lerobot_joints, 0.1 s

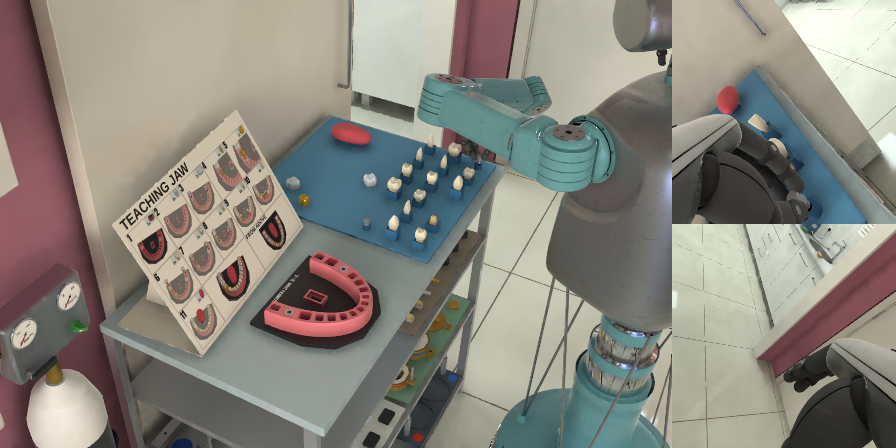R joints 69 74 -29 136 74 -103 61, 400 -330 272, 0 0 -100, 98 -20 0, 96, tips 15 -12 123, 21 106 124, 4 106 125. L joints 94 13 -106 101 52 -95 124, 491 52 49, 0 0 -100, -86 -51 0, 5, tips 16 -36 124, 24 -57 125, 6 -57 125. Torso joints 302. Base. Camera -745 1158 1133, 68 -39 -63, -49 -87 1
{"right_j1.pos": 69.0, "right_j2.pos": 74.5, "right_j3.pos": -29.3, "right_j4.pos": 136.4, "right_j5.pos": 73.6, "right_j6.pos": -103.3, "right_j7.pos": 61.1, "right_grip.pos": 100, "right_thumb_x.pos": 15.0, "right_thumb_y.pos": -12.0, "right_thumb_z.pos": 123.1, "right_index_x.pos": 21.2, "right_index_y.pos": 105.6, "right_index_z.pos": 124.3, "right_middle_x.pos": 4.0, "right_middle_y.pos": 106.3, "right_middle_z.pos": 125.3, "left_j1.pos": 93.6, "left_j2.pos": 12.6, "left_j3.pos": -105.9, "left_j4.pos": 101.0, "left_j5.pos": 51.9, "left_j6.pos": -94.6, "left_j7.pos": 124.0, "left_grip.pos": 6, "left_thumb_x.pos": 15.5, "left_thumb_y.pos": -36.4, "left_thumb_z.pos": 123.9, "left_index_x.pos": 24.0, "left_index_y.pos": -57.0, "left_index_z.pos": 125.2, "left_middle_x.pos": 6.4, "left_middle_y.pos": -56.7, "left_middle_z.pos": 125.3, "t1.pos": 302.4, "forward.pos": 0.0, "left.pos": 0.0, "turn_left.pos": 0.0}

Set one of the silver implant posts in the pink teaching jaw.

{"right_j1.pos": 68.8, "right_j2.pos": 74.5, "right_j3.pos": -29.4, "right_j4.pos": 136.5, "right_j5.pos": 73.5, "right_j6.pos": -103.1, "right_j7.pos": 61.2, "right_grip.pos": 100, "right_thumb_x.pos": 15.0, "right_thumb_y.pos": -12.0, "right_thumb_z.pos": 123.1, "right_index_x.pos": 21.2, "right_index_y.pos": 105.6, "right_index_z.pos": 124.3, "right_middle_x.pos": 4.0, "right_middle_y.pos": 106.3, "right_middle_z.pos": 125.3, "left_j1.pos": 97.9, "left_j2.pos": 15.3, "left_j3.pos": -103.7, "left_j4.pos": 105.4, "left_j5.pos": 56.5, "left_j6.pos": -97.8, "left_j7.pos": 124.7, "left_grip.pos": 0, "left_thumb_x.pos": 16.5, "left_thumb_y.pos": -43.9, "left_thumb_z.pos": 121.9, "left_index_x.pos": 22.6, "left_index_y.pos": -51.8, "left_index_z.pos": 123.4, "left_middle_x.pos": 6.3, "left_middle_y.pos": -52.2, "left_middle_z.pos": 123.1, "t1.pos": 303.7, "forward.pos": 0.0, "left.pos": 0.1, "turn_left.pos": 0.0}
